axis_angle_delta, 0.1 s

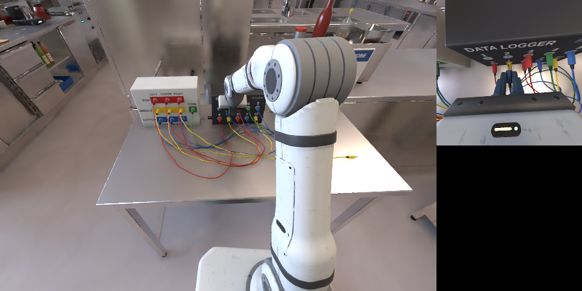R 687 136 109, 50 6 -86, 11 -99 0, 12. Base. Head 3 46. Camera 5 154 591, 70 4 -72, 5 -100 0

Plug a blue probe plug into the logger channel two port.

position: 0.8 0.0 0.0; rotation: 0.04 -0.87 -0.49 0.2; gripper: 0.0
base: 0.0 0.0 0.0
